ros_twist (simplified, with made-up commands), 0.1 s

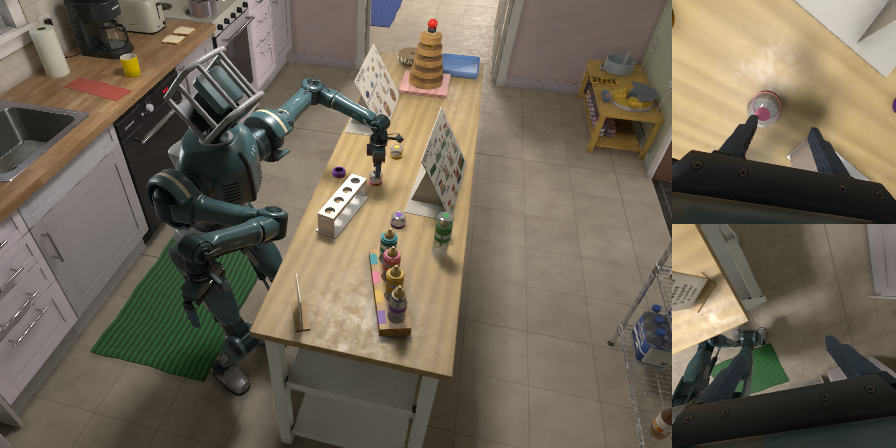R 349 -395 254, 0 -1 -100, 16 -99 1, 110. L 291 563 87, 0 0 -100, 57 -82 0, 70. Base. Camera 1091 -897 1297, -42 61 -67, 83 56 0

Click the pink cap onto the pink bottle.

right_twist: {linear: {x: 0.000, y: 0.000, z: 0.000}, angular: {x: 0.00, y: 0.00, z: 0.00}}
right_gripper: {position: 0.110}
left_twist: {linear: {x: -0.051, y: 0.071, z: -0.027}, angular: {x: 0.01, y: -0.04, z: 0.25}}
left_gripper: {position: 0.070}
cmd_vel: {linear: {x: 0.000, y: 0.000}, angular: {z: 0.00}}
